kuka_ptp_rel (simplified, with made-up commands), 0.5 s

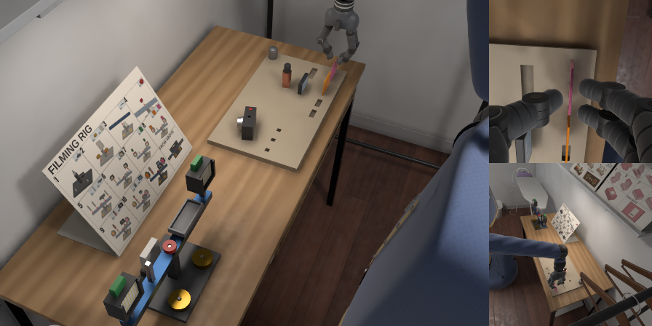R joints 113 68 -130 83 -72 10 -91, 715 -730 107, 0 0 -100, -97 -26 0, 15, tips 0 -20 177, 15 18 178, -15 19 178. Torso joints 714. Base. Camera 21 590 1156, 43 -52 -73, -77 -64 0

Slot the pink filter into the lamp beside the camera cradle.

PTP_REL {A1 -2.17, A2 -0.20, A3 0.16, A4 -0.36, A5 1.96, A6 -0.37, A7 0.23}
GRIP(15.3)
